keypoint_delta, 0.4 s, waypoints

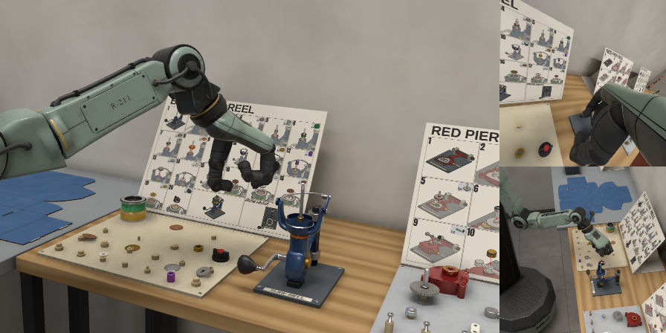R 1 294 956, 2 100 9, 94 -5 33, 20, tips 22 28 129, 23 82 131, 8 52 89, -13 49 79. Base. Camera 440, 1 25 97, 100 -5 0

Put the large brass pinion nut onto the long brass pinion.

R463554535505501482484503495t500500500i501495500m500500500r500500500 B500500500
